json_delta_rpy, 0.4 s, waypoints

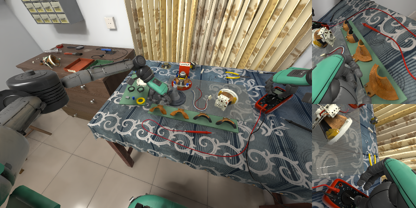R 657 -312 118, 31 -30 -90, 68 73 -1, 18, tips 15 30 125, 24 63 126, 6 63 125, -10 41 65, -22 39 59. L 556 158 30, -8 -2 -100, 8 100 -2, 24, tips 16 -20 107, 17 -74 108, 6 -43 74, -10 -40 66, -21 -39 60. Base. Head 18 36. Camera 173 27 470, 63 25 -73, 30 -95 -6

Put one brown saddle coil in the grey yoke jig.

{"right": {"position": {"x": -0.9, "y": 0.5, "z": 3.1}, "rotation": {"roll": 0.0, "pitch": 0.2, "yaw": 0.0}, "thumb": {"thumb_x": 0.0, "thumb_y": 0.0, "thumb_z": -0.7}, "index": {"index_x": 0.0, "index_y": -0.1, "index_z": 0.0}, "middle": {"middle_x": 0.3, "middle_y": -0.3, "middle_z": 0.0}, "ring": {"ring_x": 0.0, "ring_y": -1.0, "ring_z": 0.8}, "little": {"little_x": 1.0, "little_y": 0.1, "little_z": 0.7}}, "left": {"position": {"x": -1.2, "y": -0.7, "z": -28.6}, "rotation": {"roll": 0.1, "pitch": -0.3, "yaw": -0.5}, "thumb": {"thumb_x": 0.6, "thumb_y": 0.0, "thumb_z": 0.7}, "index": {"index_x": 0.1, "index_y": -0.1, "index_z": -0.1}, "middle": {"middle_x": 0.0, "middle_y": -0.4, "middle_z": -0.7}, "ring": {"ring_x": 0.0, "ring_y": -0.1, "ring_z": -0.4}, "little": {"little_x": 0.2, "little_y": 0.1, "little_z": 0.0}}, "base": {"forward": -0.1, "left": 0.1, "turn_left": 0.0}}
